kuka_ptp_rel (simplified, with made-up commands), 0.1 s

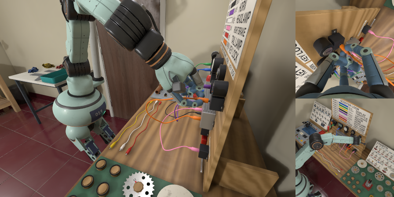R joints 30 32 70 -129 -53 -43, 662 -207 1127, 63 31 -71, -77 29 -57, 18, tips 0 28 102, 11 2 145, -11 1 144. Torso joints 269. Base. Camera 658 -554 1305, -35 80 -48, 92 38 -4

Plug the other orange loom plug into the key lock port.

PTP_REL {A1 0.45, A2 0.45, A3 -0.36, A4 1.37, A5 -1.43, A6 0.12}
GRIP(2.5)
